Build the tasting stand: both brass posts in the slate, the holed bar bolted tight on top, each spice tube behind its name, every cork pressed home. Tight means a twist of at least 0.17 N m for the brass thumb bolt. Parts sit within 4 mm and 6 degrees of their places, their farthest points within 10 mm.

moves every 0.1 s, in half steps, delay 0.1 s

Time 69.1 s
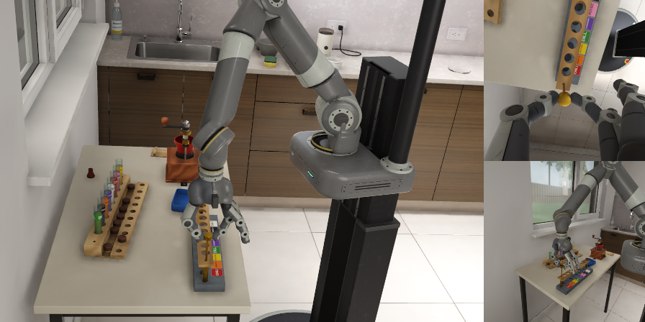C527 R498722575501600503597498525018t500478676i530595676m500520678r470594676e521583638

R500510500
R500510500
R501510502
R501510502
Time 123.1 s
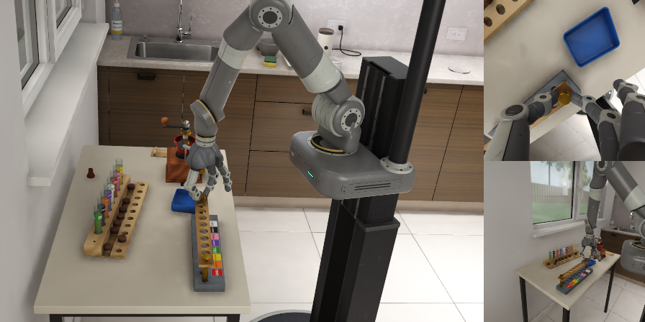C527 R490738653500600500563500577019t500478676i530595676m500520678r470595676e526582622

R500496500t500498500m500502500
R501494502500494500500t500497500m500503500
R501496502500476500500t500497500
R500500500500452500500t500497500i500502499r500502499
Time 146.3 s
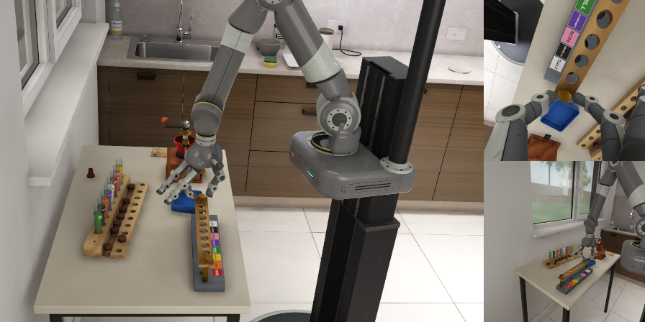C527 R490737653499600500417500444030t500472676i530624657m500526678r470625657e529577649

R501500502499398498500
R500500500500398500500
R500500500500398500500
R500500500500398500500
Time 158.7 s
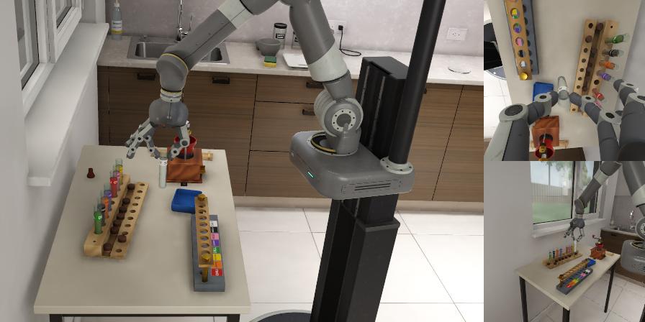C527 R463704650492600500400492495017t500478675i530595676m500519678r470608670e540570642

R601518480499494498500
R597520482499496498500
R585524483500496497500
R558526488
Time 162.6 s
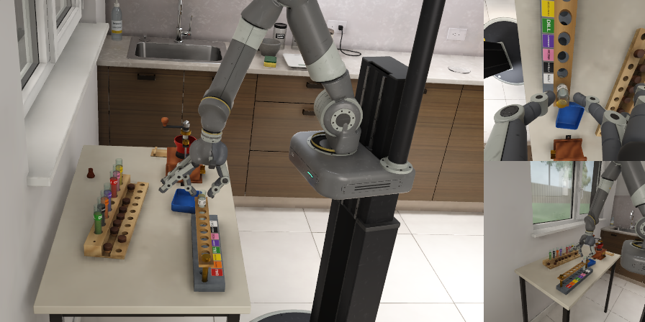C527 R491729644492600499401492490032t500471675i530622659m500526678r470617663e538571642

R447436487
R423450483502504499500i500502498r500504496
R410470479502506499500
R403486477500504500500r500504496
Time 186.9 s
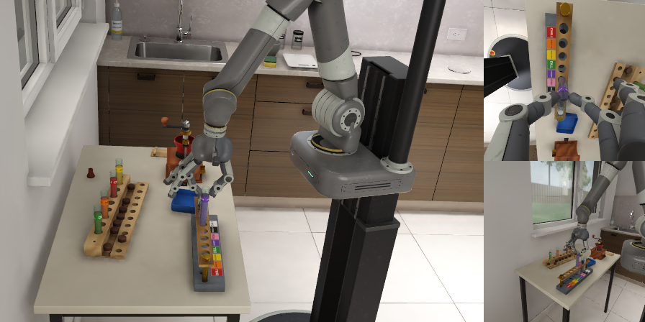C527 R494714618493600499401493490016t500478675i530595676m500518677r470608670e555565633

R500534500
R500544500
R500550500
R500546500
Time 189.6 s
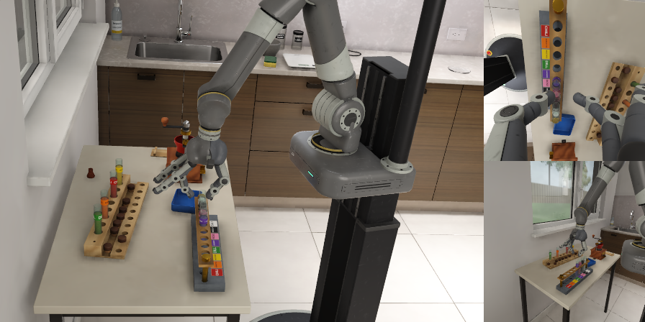C527 R489714618493600499401493491032t500471675i530621660m500526678r470623658e551566632

R405474499500504500500i500503497r500501499
R399496498500504500500i500505496
R398510500i500503497
R401522500500502500500
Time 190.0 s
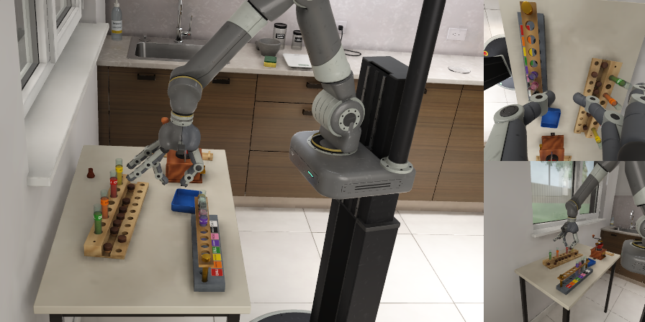C527 R469707618494600500400494493032t500471675i530620661m500526678r470624657e543569631

R402528499498504501500i500505496
R402530499500504503500i500505496
R405532499
R405534499500502503500
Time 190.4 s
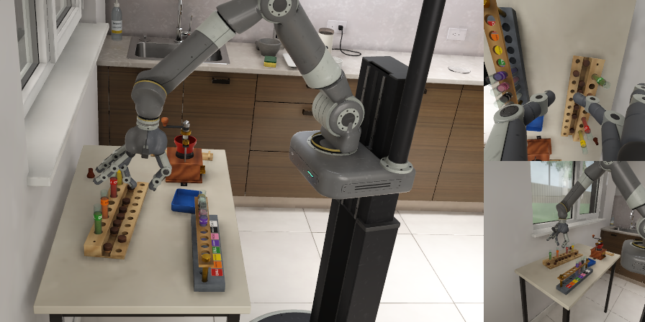C527 R447712618494600500400494495032t500471675i530622660m500526678r470625657e526580627

R406536500
R411538499500502503500i500501499
R421540499
R443536498500502503500
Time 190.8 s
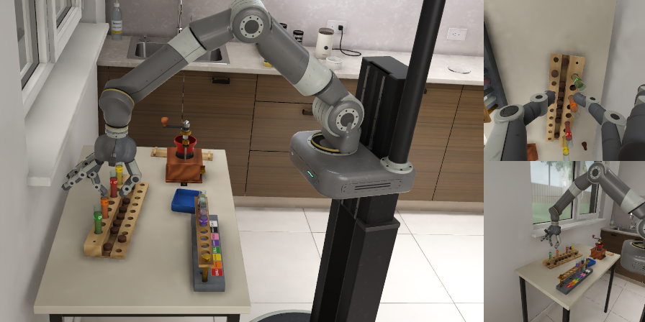C527 R426720618494600500400494497032t500471675i530624657m500526678r470625657e511595626

R467530499
R486516499
hold
hold
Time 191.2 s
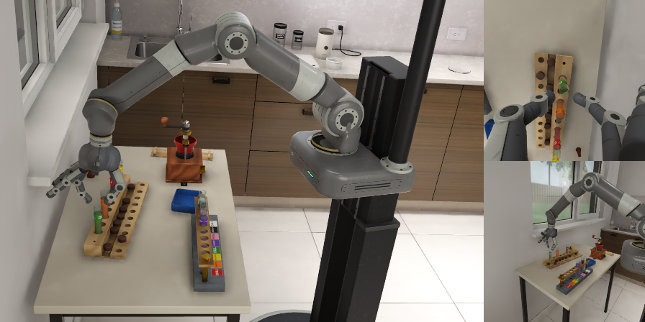C527 R417727617494600500400494498032t500471675i530625657m500526678r470625657e504604625

hold
R500510500
R500522500
R500528500
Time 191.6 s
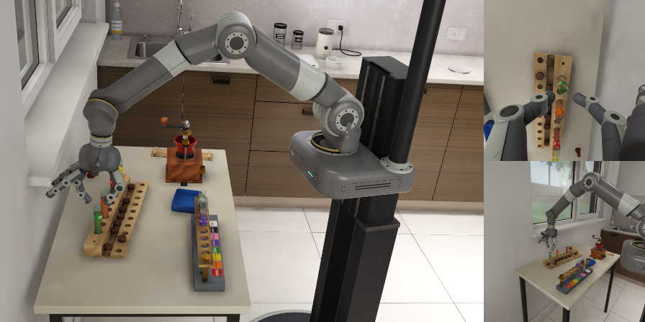C527 R417727617493600500400493498032t500471675i530625657m500526678r470625657e504604625

R500528500499498498500t500503500m500497500
R500522500t500511500m500490500
R500516503t500502500i500499501m500496499r500499501
R501508502t500501500i500499500m500499500r500501500
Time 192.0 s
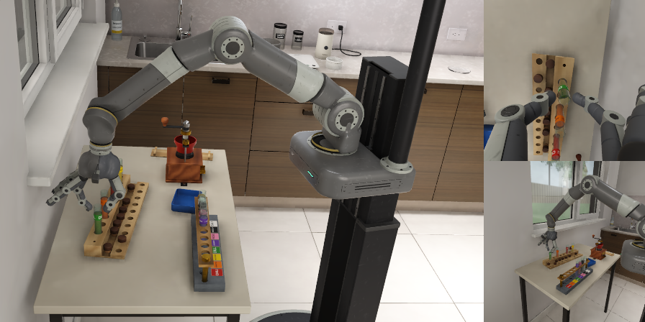C527 R417734617494600499400494497021t500476676i530625657m500521678r470625657e502607625

Rt500501500m500497500
R500500500t500506499i500496503m500491498r500496503
Rt500510497i500494505m500486495r500492507
Rt500510497i500493506m500486495r500491508
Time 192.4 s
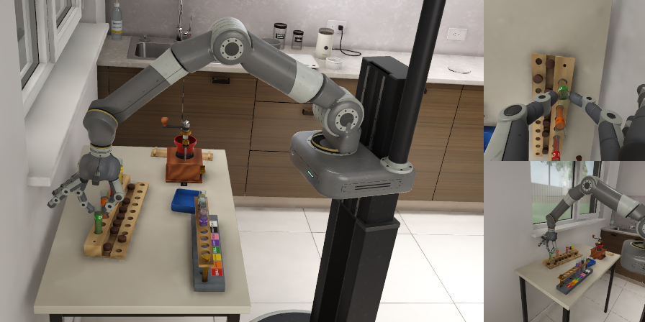C527 R417734617494600499400494497019t500477676i530623658m500519678r470623658e502608625

Rt500510497i500492506m500485495r500493505
R500496500i500492506r500494504
R500480500t500510496i500492505m500485494r500494504
R500464500i500492505m500484494r500492505
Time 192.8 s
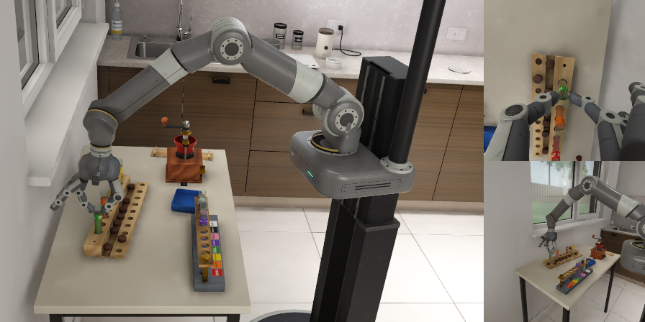C527 R417734617494600499400494497017t500478675i530613666m500518678r470612668e502607625

R500458500t500511496i500492505r500493505
R501460502i500492505r500494503
R503466500i500492504r500498501
R509472498i500491504r500501499
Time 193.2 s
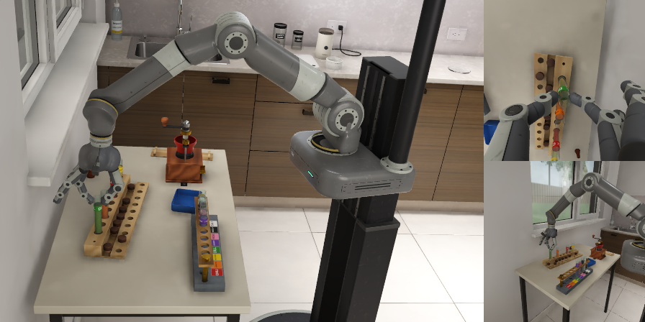C527 R417726617493600499400493497017t500478675i530604672m500518678r470604673e504603626

R522478498r500498501
R541482497
R567484493
R590484489500498500500
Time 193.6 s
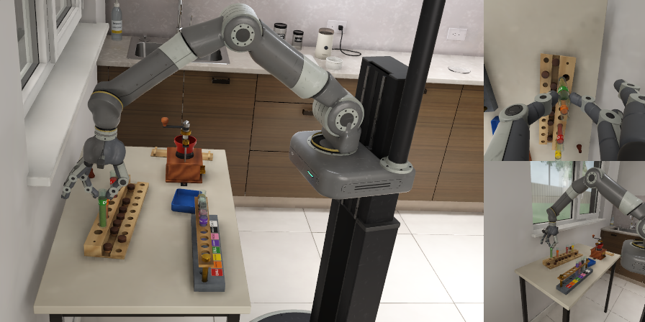C527 R422721617494600499400494497017t500478675i530595675m500518678r470602674e509597626

R602482490500494500500i500499501r500498501
R606480492500494500500
R607480491502494499500
R606478489500494497500
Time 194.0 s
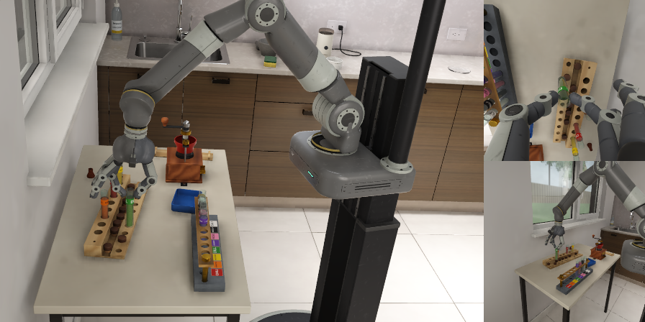C527 R444717615492600499400492494017t500478675i530595676m500518678r470600675e523583626

R606476489500494497500
R607478491500494497500
R607480491500494497500
R606482489500494497500
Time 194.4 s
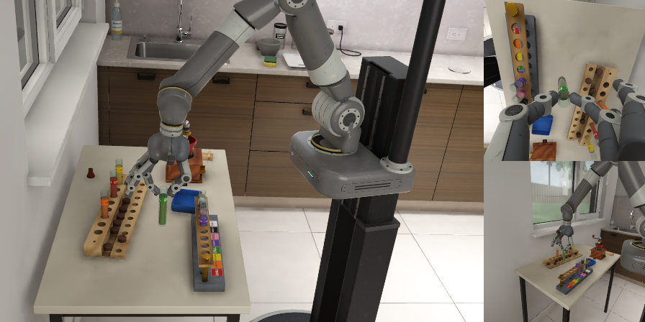C527 R468712613493600499401492489017t500478675i530594676m500518678r470599675e539572628

R599488490502494499500
R590496492
R565508493500498497500
R536516496
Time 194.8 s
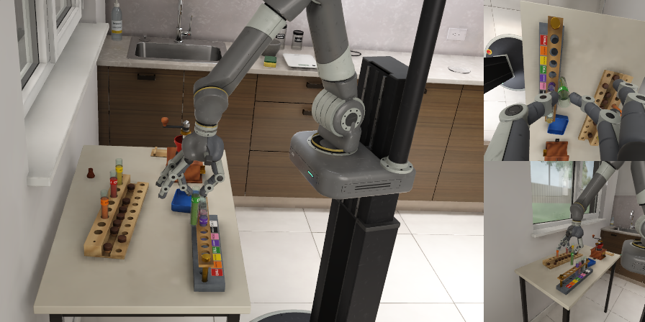C527 R492710610492600499401492485017t500478675i530594676m500518678r470599675e556564632

R514514498
hold
hold
hold
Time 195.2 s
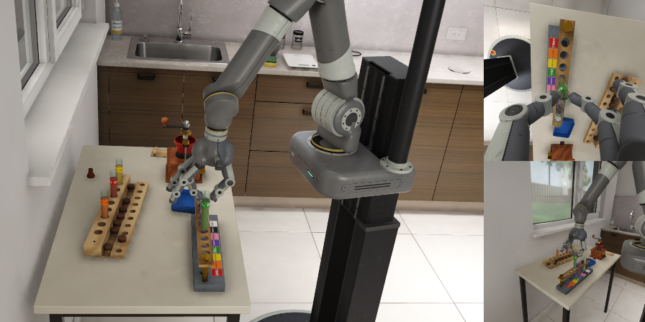C527 R495712610493600499401493485017t500478675i530594676m500518678r470599675e556565631

R497500500
R497504497
R499510498
R500516500
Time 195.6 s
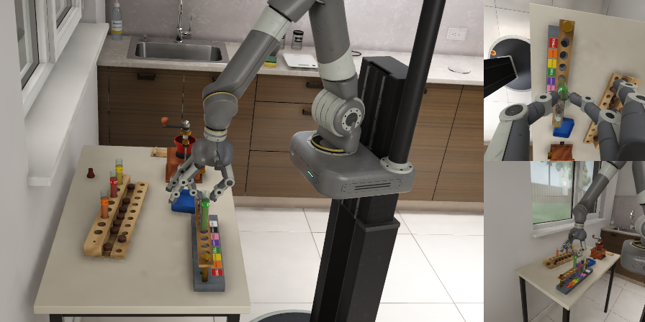C527 R494712610494600499401493485016t500479675i530594676m500518678r470599675e555565631

R500526500t500507498m500489496r500498500
R500534500t500504499m500494498
R500544500i500501499
R500550500i500502499r500499500
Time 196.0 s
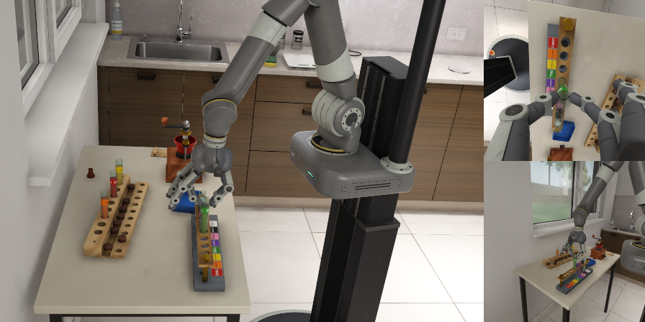C527 R494718609494600499401494485017t500478675i530594676m500518678r470597675e550567628

R500546500m500492497
R500536500t500506498i500501500m500490496r500499501
R500526500t500507498m500489496
R500520500t500506498i500499501m500491497r500498501
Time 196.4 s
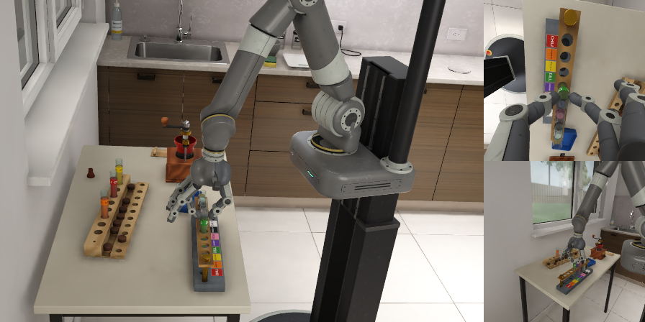C527 R494728609494600499401494485017t500478676i530596676m500518678r470596675e542571625

R500516500t500504499i500499500m500494498r500499500
R500510500i500500499r500501500
R500504500i500501499r500502499
Rt500505498m500492497
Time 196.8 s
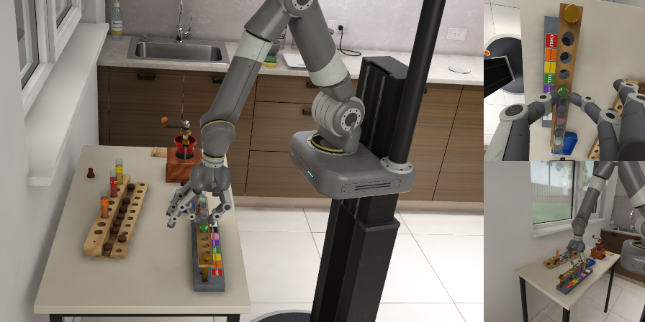C527 R494732609494600499401494485017t500478676i530595676m500519678r470596676e539573623

Rt500506498m500490497r500499500
Rt500507498i500499501m500489496
Rt500506498m500491497
Rt500502499i500499500m500497499
R500500503t500499500i500500499m500501500r500501500
Rt500498500i500501499m500502500
R500500500t500496500m500503500
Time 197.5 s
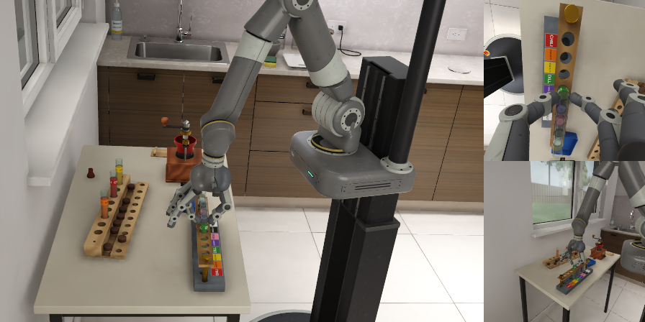C527 R494732609494600499401493485019t500478675i530595676m500520678r470596676e539573623

Rt500495500m500504500
Rt500495500i500512494m500505500r500513492
Rt500497500i500521488r500517490
R500496500r500516490
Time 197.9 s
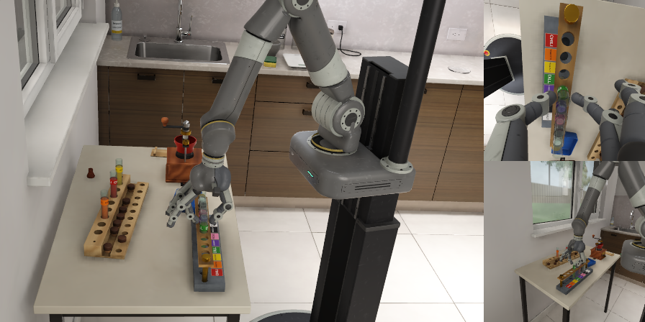C527 R494732609494600499401494485028t500473675i530599674m500524678r470599674e539573623

R497480503i500513491r500513491
R494462508i500510493m500501500r500511492
R479450525i500508494r500509493
R461450543500502500500
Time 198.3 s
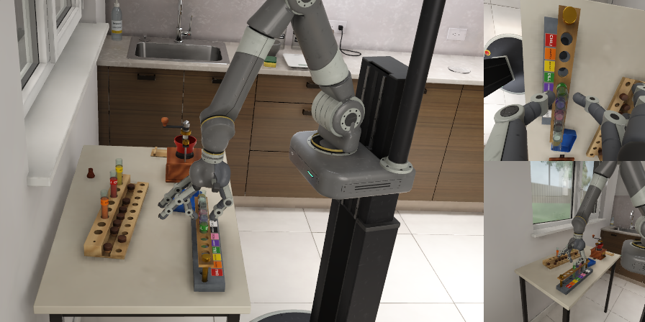C527 R494727610493600499401493485031t500472676i530620661m500526678r470619662e542571625

R444470560500504500500
R434490571500504500500
R431500573500506500500r500501499
R430502575500506500500
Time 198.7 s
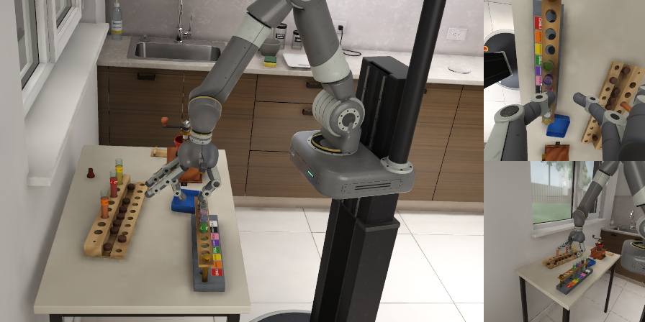C527 R483720622493600499401493487032t500472676i530625657m500526678r470624658e542570633

R431502576500506500500
R430502575500506500500
R430502575501504502500
R431500573501504502500
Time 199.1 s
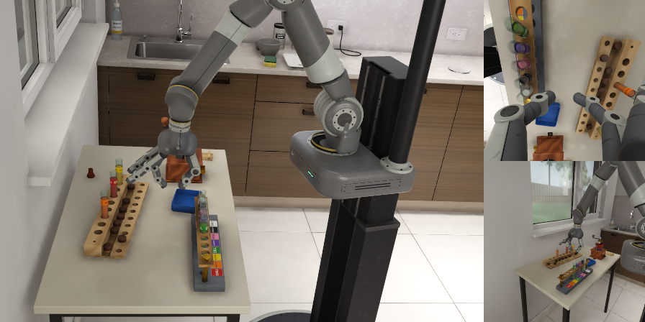C527 R467721639494600498401494491032t500472676i530624657m500526678r470625657e532574639

R431500573501506502500
R432502575501506502500
R431502573501506502500
R430500575500506500500
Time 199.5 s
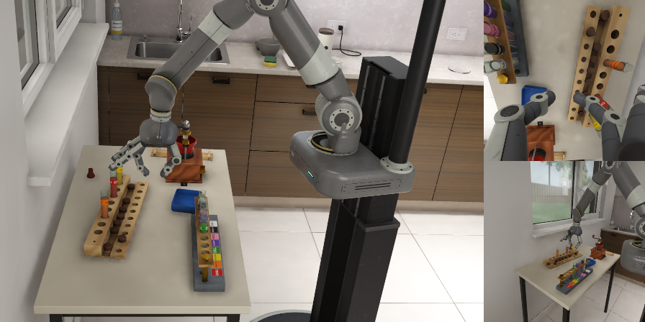C527 R452721656494600499400494495032t500472676i530624657m500526678r470625657e523580646

R431500573500504500500e458540525
R430502575501504502500
R431502573500506503500
R433502572500506503500
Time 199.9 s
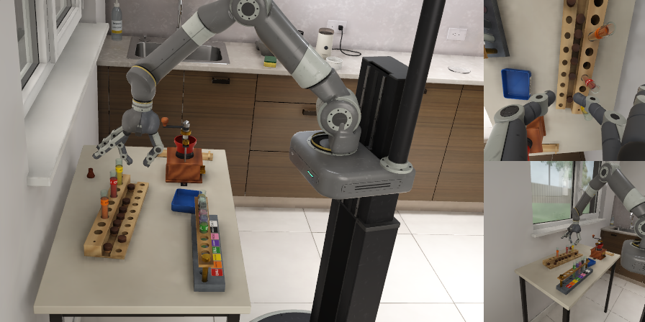C527 R436721672494600500400494499032t500472676i530624657m500526678r470625657e514589652

R434506571501504502500
R439514564501502502500
R458522543
R480526522
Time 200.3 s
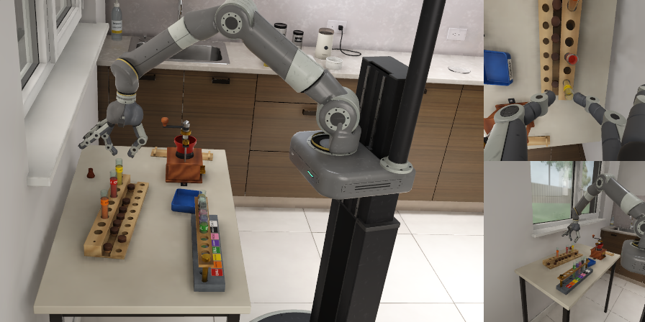C527 R422723688494600500400494502032t500472676i530624657m500526678r470625657e505601660

R494516508
hold
hold
hold
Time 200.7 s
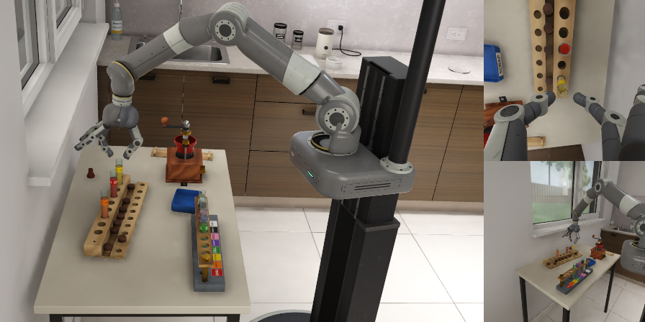C527 R419727691493600500400493502032t500472676i530624657m500527678r470625657e502606662

R502512496500502500500
R503524495
R503528497
R501526502t500503500m500496500
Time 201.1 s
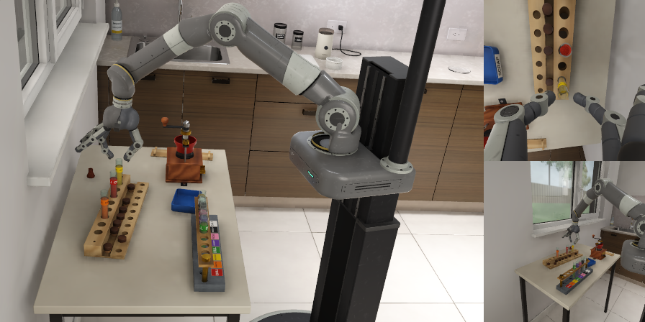C527 R419730690493600500400493503032t500472676i530624657m500527678r470625657e501607662

R501524502t500507500m500493500
R500518500t500503500i500499500m500495499r500499501
Rt500502500i500500499m500498500r500500501
Rt500504500i500501499m500496500
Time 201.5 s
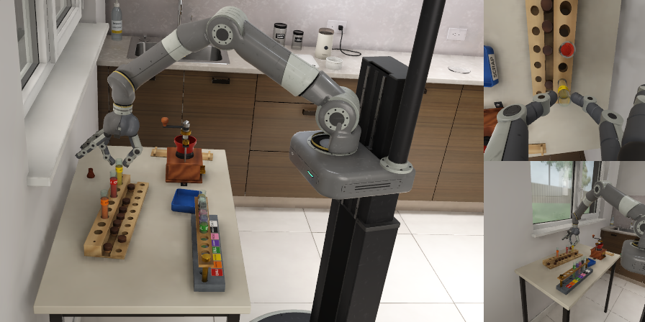C527 R419734691493600500400493503022t500476676i530624658m500521678r470625657e500609662

hold
Rt500499500m500500501
Rt500503499i500497502m500494498r500499500
Rt500508497i500493506m500487495r500496503
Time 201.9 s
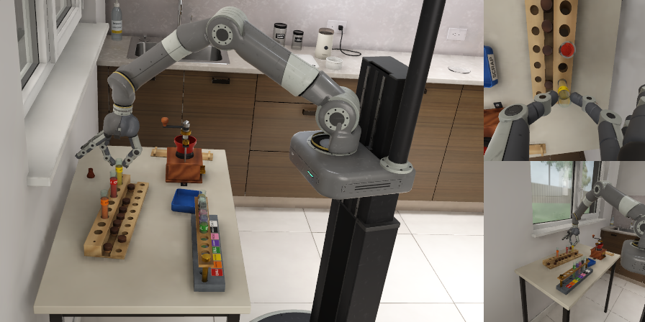C527 R419734691493600500400493503021t500477676i530625657m500521679r470623658e500609663

R500498500t500511496i500493506m500483493r500493506
R500480500i500492506r500493505
R500456500t500511496i500492506m500484494r500495504
R502436499i500492506r500495503
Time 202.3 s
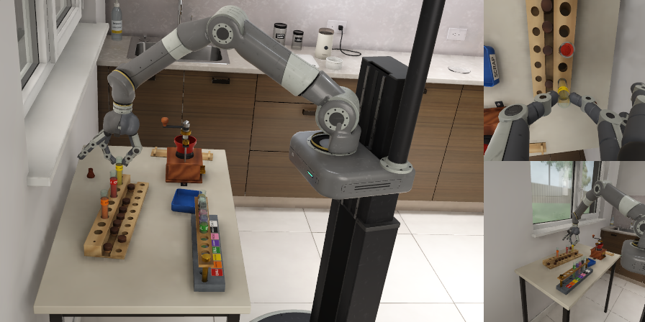C527 R419732691493600500400493503017t500478675i530615664m500518677r470613667e501608662

R502424496i500492505r500494504
R501410489i500492505r500495503
R504400476i500492505r500494504
R507402458500498500500i500492505
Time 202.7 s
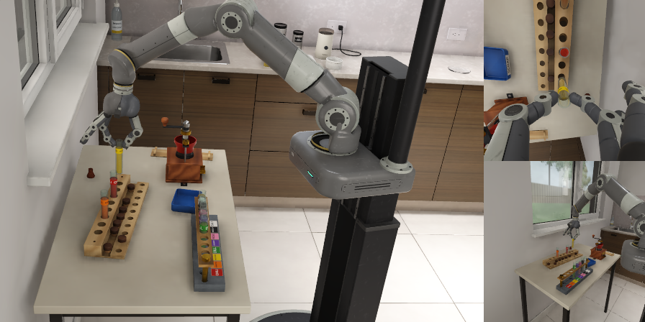C527 R420714689493600500400493503017t500478675i530606671m500518677r470607671e506600660

R511414439
R513436419502498499500
R514458405502496499500i500498501r500501499
R518480396
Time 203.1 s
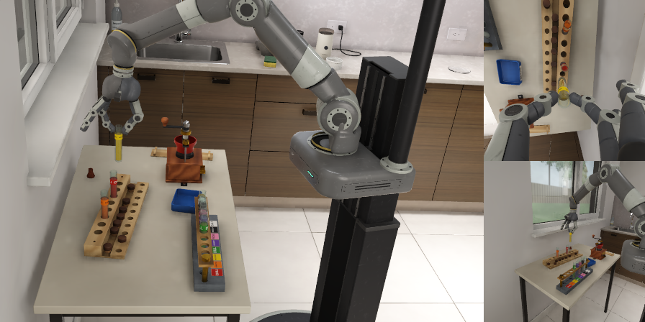C527 R422697674492600500400492501017t500478675i530599675m500518677r470603673e514589653

R519494395499498498500r500500499
R521504394499496498500i500499500r500497501
R526512394499496498500r500496502
R535514398i500498500r500494503
